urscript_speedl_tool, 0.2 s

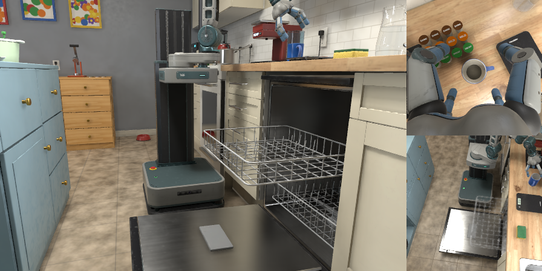R 459 -201 1503, 55 83 -9, -69 39 -61, 138, tips 0 -78 157, 78 0 157, 0 78 157, -78 0 158. Camera 869, 0 22 97, 100 0 0

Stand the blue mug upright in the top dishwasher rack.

speedl(in_tool([0.000, 0.000, 0.000, 0.00, 0.00, 0.00]), a=5)
rq_move(40)
set_thumb([0.000, 0.008, 0.000])
set_index([-0.011, 0.000, 0.001])
set_middle([0.000, -0.011, 0.001])
set_ring([0.007, 0.000, 0.002])
